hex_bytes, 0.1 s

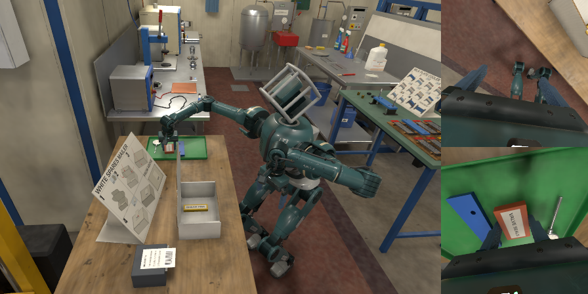R -265 900 1351, -4 97 24, -98 0 -19, 55. L 227 727 780, 0 100 0, -58 0 81, 110. Base. Camera 1721, 3 55 84, 100 -5 0

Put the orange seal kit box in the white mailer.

7DB80176A800800800865800800800800800800000800800800
